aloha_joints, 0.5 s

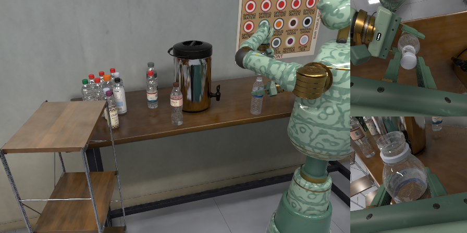R joints 30 46 -68 133 1 -67 -94, 420 -91 1184, 86 39 -32, 41 -91 0, 56. L joints 93 -7 -80 74 -134 125 163, 402 -99 1299, -1 0 -100, 81 59 -1, 29. Torso joints 554. Base. Camera -331 1273 1839, 63 -62 -47, -71 -70 -3
[1.631, -0.119, -1.389, 1.294, -2.336, 2.187, 2.852, 0.27, 0.523, 0.797, -1.180, 2.329, 0.011, -1.176, -1.649, 0.51, 0.554, 0.000, 0.000, 0.000]

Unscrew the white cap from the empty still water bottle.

[1.655, -0.116, -1.400, 1.284, -2.309, 2.182, 2.809, 0.18, 0.563, 0.621, -1.248, 2.349, 0.081, -1.288, -1.733, 0.49, 0.554, 0.000, 0.000, 0.000]
